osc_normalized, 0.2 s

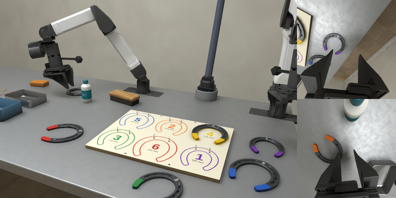R 284 -561 47, -2 16 -99, 97 22 1, 40. L 295 320 93, 7 2 -100, -35 94 0, 75. Camera 1122 270 404, -83 -42 -35, -46 89 1

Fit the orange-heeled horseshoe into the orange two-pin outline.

[-0.117, -0.075, -0.060, 0.040, 0.021, -0.087, -0.08, 0.000, 0.000, 0.000, 0.000, 0.000, 0.000, -1.00]
